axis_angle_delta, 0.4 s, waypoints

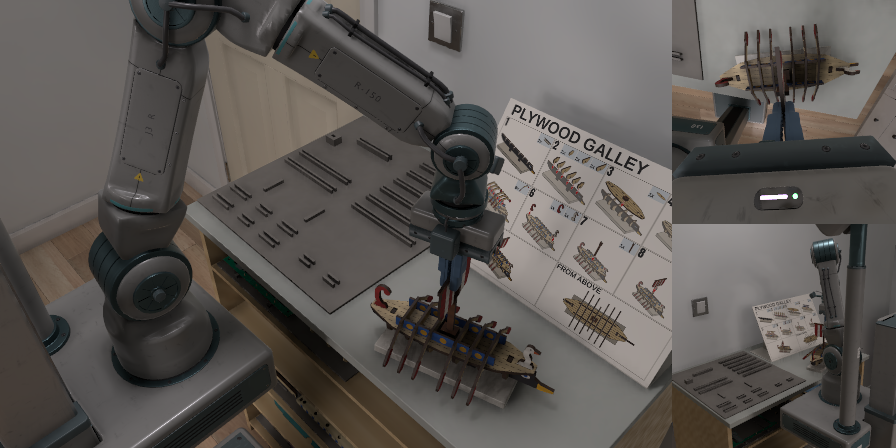R 364 -302 199, 0 1 -100, 25 -97 -1, 3. Base. Camera -158 -674 840, 50 58 -65, 73 -68 -5

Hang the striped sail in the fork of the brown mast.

position: 0.0 0.0 -0.9; gripper: 0.0
base: 0.0 0.0 0.0
